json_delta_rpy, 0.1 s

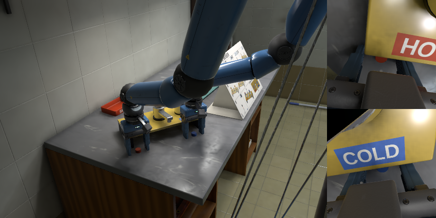R 439 -9 12, 0 0 -100, -26 -96 0, 61. L 499 221 13, 0 0 -100, -27 -96 0, 61. Base. Camera -235 653 601, 71 -54 -45, -63 -78 -5

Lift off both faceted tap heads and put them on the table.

{"right": {"position": {"x": -0.2, "y": -0.2, "z": 0.7}, "grip": 0.66}, "left": {"position": {"x": -0.2, "y": 0.1, "z": 0.6}, "grip": 0.65}}
